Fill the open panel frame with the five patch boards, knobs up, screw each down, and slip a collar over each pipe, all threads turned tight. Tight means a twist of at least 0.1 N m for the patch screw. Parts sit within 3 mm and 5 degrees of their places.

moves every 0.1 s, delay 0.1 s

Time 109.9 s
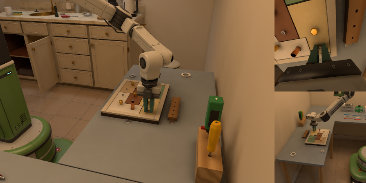C529 R512634446500600500597500474019e478547516

hold
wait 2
R500492500500500500540
R501483499500499500540
R505469495499496500540
R510458488498491500540e511483500
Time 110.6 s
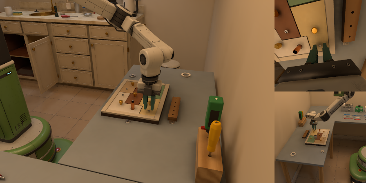C529 R512629445500600500597500475020e479545517

R519454477497483500540e516483489
R527456467496475501536e518487478
R532458462495471500500
R533459460495470499500
R535460460495469499500
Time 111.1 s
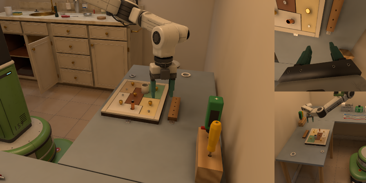C529 R526605430501600493599500516065e487538509

R536461459495468498500
R536463459495468497500e517480463
R536465459495468496500e516477460
R537467459496468496500
R537470459496468495500
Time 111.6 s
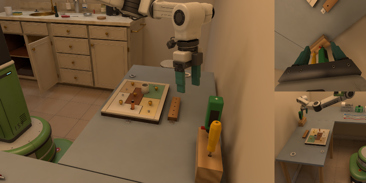C529 R546585408512599488572500569070e497528489

R537474461497468495500
R534478464498470495500
R526491473498477495500
R516503484499486496500
R509507494500494498500
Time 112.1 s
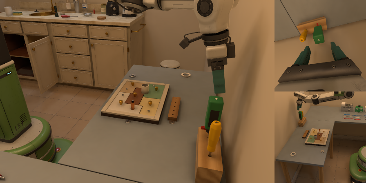C529 R563575389524597493527500596070e499517459

R503503498500498499500
hold
hold
hold
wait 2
R499507501
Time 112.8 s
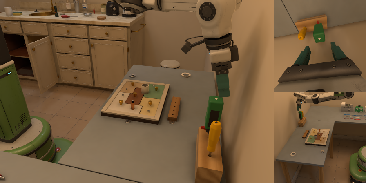C529 R564576389525597494525500597070e498517458

R498515501500501500500
R497527501
R497537501e496515498
R498541500
R499539500
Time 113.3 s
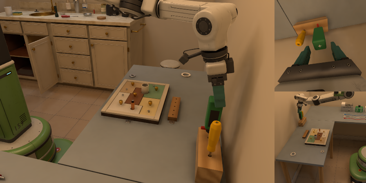C529 R563587389525597493526500597070e497522458

R499528500
R499517500
hold
R500502500
hold
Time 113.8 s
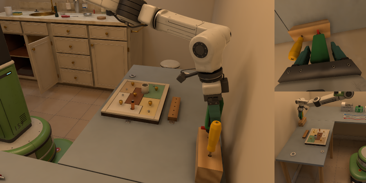C529 R562601389525597493526500597070e495528455

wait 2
R500499500500500500460
R500499500500500500460
R500499500500500500460
hold
R499500500500500500460
R499500500500500500460
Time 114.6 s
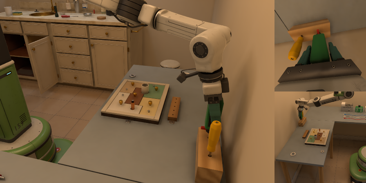C529 R562601389525597493526500597047e495528455

R500500501500500500460
R500500501500500500490
R500500501500500500490
R500500500500500500490
hold
hold
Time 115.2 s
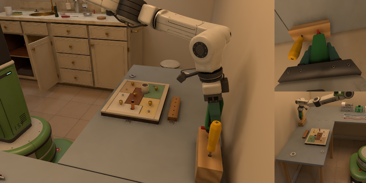C529 R562601389525597493526500596046e495528455

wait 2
R500493500
R500483500
R500468500
R499457500
R500451500e508476510
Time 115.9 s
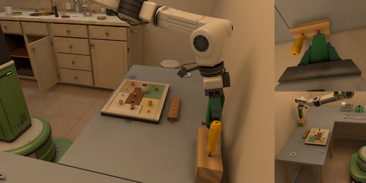C529 R562594389525597493526500596046e496526457

R499452503
R493464520
R487478539
R483490554
R480497559e496509567
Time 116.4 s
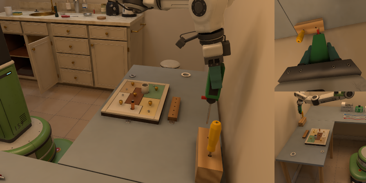C529 R559573401526596493526500596046e500520478

R479500562e490510567
R479500563e485509565
R479500563e481508562
R479500563e476508559
R478500563e472507556
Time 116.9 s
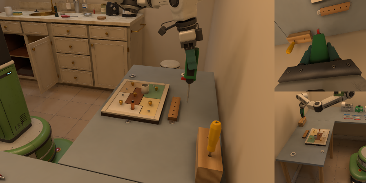C529 R549573431526596493526500596046e494524507

R479499563e468506554
R479500562e465506551
R479500562e461506548
R479500562e458504545
R479500563e455502542
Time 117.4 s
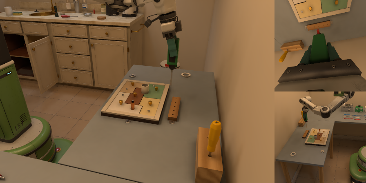C529 R536573468525596493526500596046e471528540

R480500563e452501539
R480499562e451501534
R481500558e453501528
R483504550e459502521
R489514533e471507511
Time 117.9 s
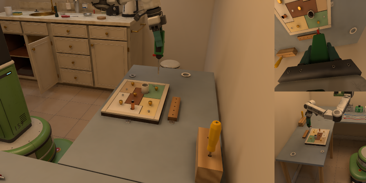C529 R526573498525596493526500596046e449528555

R495525516e483513502
R498531505e491516497
R499531502e493516496
R499526500e495513496
R500519500
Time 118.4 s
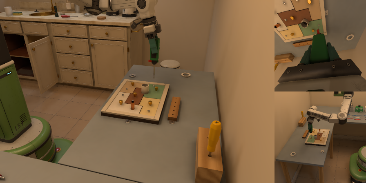C529 R523587507525597493526500596046e440535557

R500510499
hold
hold
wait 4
R499500500
R498503500
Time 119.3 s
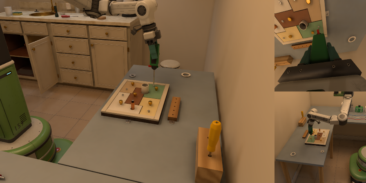C529 R523592507525597493526500596046e439538556

R498505500
R499506500
R500504500
R499502500
hold
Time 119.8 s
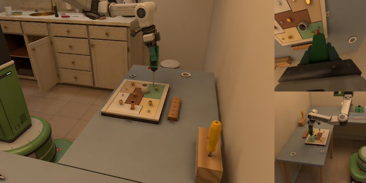C529 R523595507526596493526500596046e438540555

hold
R500502500
R500504500
R499506500
R499507500
hold
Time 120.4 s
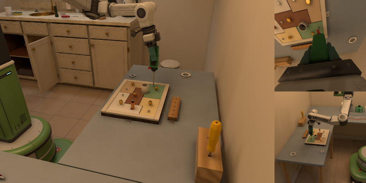C529 R523595507526596493526500597046e438540555

R500508500
hold
hold
hold
hold
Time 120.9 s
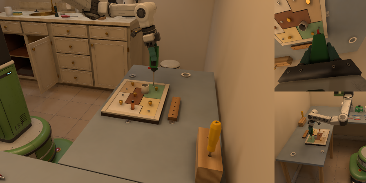C529 R523595507526596493526500597046e438540555

hold
hold
R499508500
hold
hold
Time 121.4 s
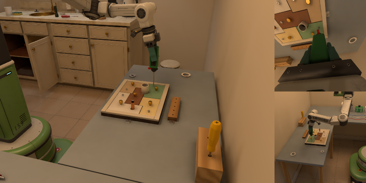C529 R523595507526596493526500597046e438540555

hold
hold
hold
R500508500
hold
